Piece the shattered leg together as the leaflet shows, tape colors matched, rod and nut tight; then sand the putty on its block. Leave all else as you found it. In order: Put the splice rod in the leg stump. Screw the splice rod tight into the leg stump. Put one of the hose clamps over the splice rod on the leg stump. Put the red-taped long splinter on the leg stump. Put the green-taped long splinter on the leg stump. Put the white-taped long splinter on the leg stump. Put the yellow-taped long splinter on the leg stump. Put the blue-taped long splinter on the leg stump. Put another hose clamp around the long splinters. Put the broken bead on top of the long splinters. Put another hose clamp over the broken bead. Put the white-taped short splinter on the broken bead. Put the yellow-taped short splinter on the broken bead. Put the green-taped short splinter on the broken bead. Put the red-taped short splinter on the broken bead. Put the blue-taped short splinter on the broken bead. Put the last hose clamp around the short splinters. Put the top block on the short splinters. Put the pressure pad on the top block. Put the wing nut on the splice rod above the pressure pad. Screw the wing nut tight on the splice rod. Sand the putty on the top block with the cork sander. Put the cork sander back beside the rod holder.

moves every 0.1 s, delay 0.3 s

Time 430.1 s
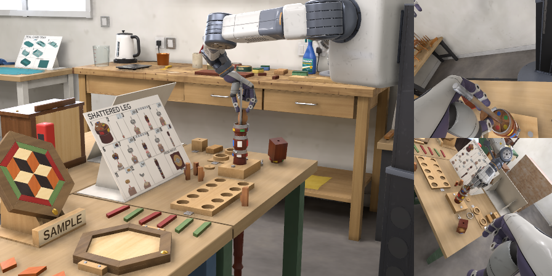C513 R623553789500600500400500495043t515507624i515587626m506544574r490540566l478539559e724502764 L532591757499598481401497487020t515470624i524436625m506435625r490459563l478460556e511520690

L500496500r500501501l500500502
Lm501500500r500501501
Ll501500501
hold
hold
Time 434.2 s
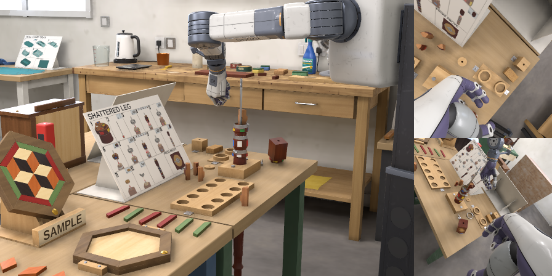C513 R623553789500600500400500495043t515507624i515587626m506544574r490540566l478539559e724501764 L517582781551544574546413520033t515477624i524429626m507429625r490460566l479461559e498519671

L492514484507524520500
L487518480506523521500
L481523476505522522500
L476525473504521522500
L474527471502521522500
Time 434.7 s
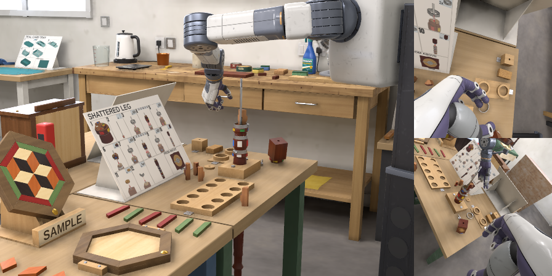C513 R623553789500600500400500495043t515507624i515587626m506544574r490540566l478539559e724501764 L515589773564554555572434482033t515477624i524429626m507429625r490460566l479461559e495520664

L474527470501521523500
L474527468500520523500
L475526467499520522500
L476525467499519521500e497499485
L478523469498518520500
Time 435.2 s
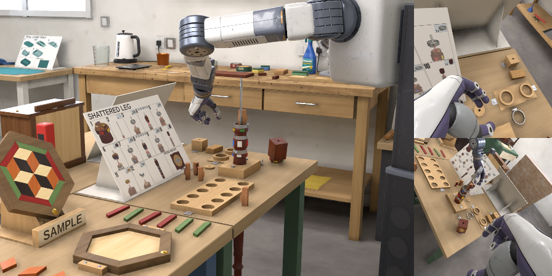C513 R623553789500600500400500495043t515507624i515587626m506544574r490540566l478539559e724501764 L503602759555576535579467448033t515477624i524429626m507429625r490460566l479461559e493523654

L480520471498517518500
L484517474498515516500
L486514478498512513500
L489511481498510511500
L491508486498508508500
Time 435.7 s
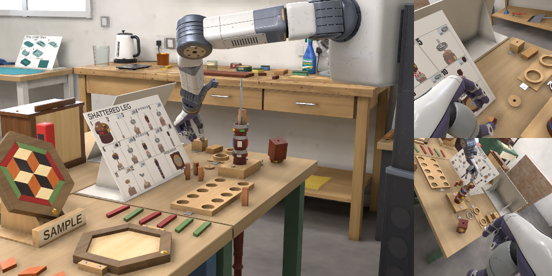C513 R623553789500600500400500495043t515507624i515587626m506544574r490540566l478539559e724501764 L491616742532593517564492424033t515477624i524429626m507429625r490460566l479461559e491523646

L495507490498506506500
L497508495
L499510498
L500510500500500500500
L500510500
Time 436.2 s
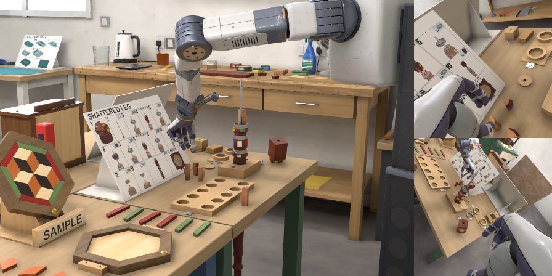C513 R623553789500600500400500495043t515507624i515587626m506544574r490540566l478539559e724501764 L485621732517598510550500414033t515477624i524429626m507429625r490460566l479461559e491523641

L500509500
L500506500
hold
hold
hold
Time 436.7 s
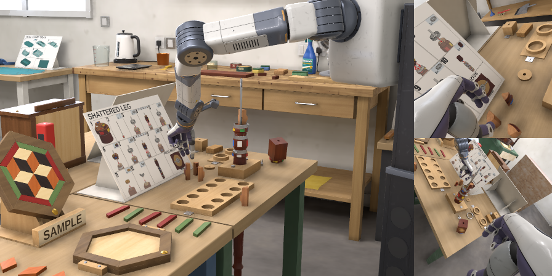C513 R623553789500600500400500495043t515507624i515587626m506544574r490540566l478539559e723501764 L484626732516598509550500413033t515477624i524429626m507429625r490460566l479461559e492527642

L500505500500499500500t500497500i500502500m500501500
L499510501500498500500t501493499i500505499m500503499r500500498l500500498
L499512501t500498500i500502500m500501500r499500500l500501500
L499510501r500500501
L500508500m500500501l500500501
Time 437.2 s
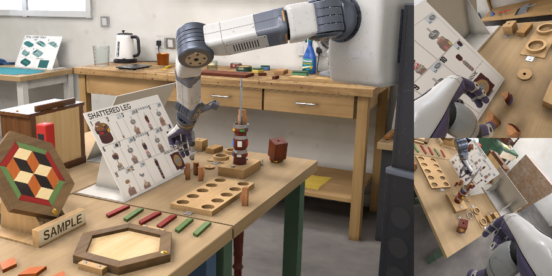C513 R623553789500600500400500495043t515507624i515587626m506544574r490540566l478539559e723501764 L484627732516598509550500414032t515477624i524429626m507430625r490460566l479461559e492528642

L500507500
L500507500t500501500
L500506500
L500504500
hold
